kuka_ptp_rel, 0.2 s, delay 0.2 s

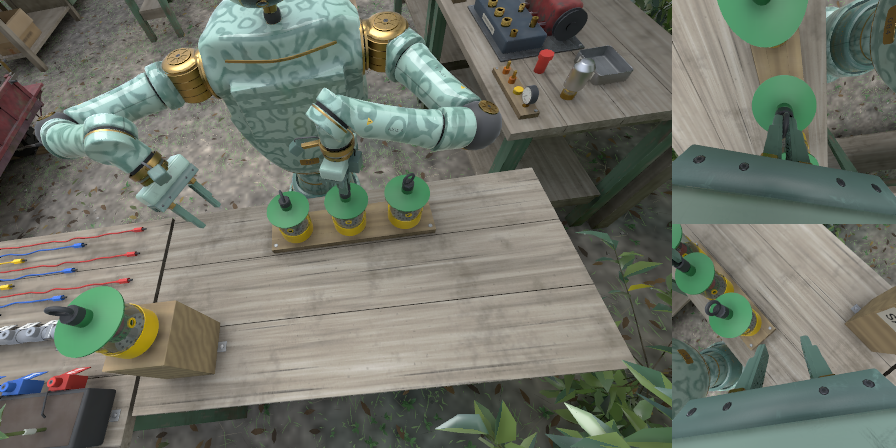R joints 98 67 -69 128 128 -92 -150, 432 -201 1059, 23 41 -88, 87 -50 0, 46. L joints 91 30 -69 125 146 -138 -146, 376 101 1008, 0 0 -100, -92 39 0, 7. Torso joints 279. Base. Camera 814 117 1581, -51 -7 -86, 8 99 -12

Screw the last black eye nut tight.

R: PTP_REL {A1 -0.02, A2 -0.11, A3 -0.04, A4 -0.12, A5 -0.03, A6 -0.02, A7 -0.01}
L: PTP_REL {A1 -1.54, A2 -0.60, A3 1.50, A4 -0.01, A5 2.07, A6 -3.67, A7 -5.79}
L: GRIP(42.4)
